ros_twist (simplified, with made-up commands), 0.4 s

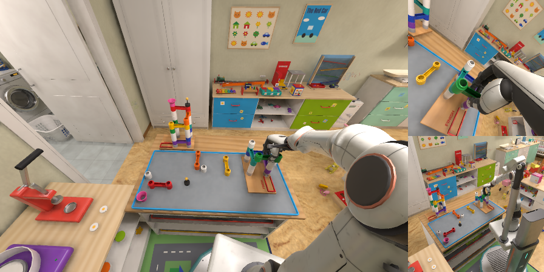R 616 1 1012, -1 -1 -100, 96 29 -1, 17, tips 21 47 176, 34 86 178, 9 86 178, -14 60 79, -31 60 72. Base. Camera 20 183 1633, 70 24 -68, 32 -95 0

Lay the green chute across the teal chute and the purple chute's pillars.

twist: {linear: {x: 0.040, y: 0.020, z: 0.015}, angular: {x: 0.00, y: 0.00, z: 0.00}}
gripper: {position: 0.003}
thumb: {thumb_x: 0.000, thumb_y: 0.000, thumb_z: 0.000}
index: {index_x: 0.000, index_y: 0.000, index_z: 0.000}
middle: {middle_x: 0.000, middle_y: 0.000, middle_z: 0.000}
ring: {ring_x: 0.000, ring_y: 0.000, ring_z: 0.000}
little: {little_x: 0.000, little_y: 0.000, little_z: 0.000}
cmd_vel: {linear: {x: 0.000, y: 0.000}, angular: {z: 0.000}}
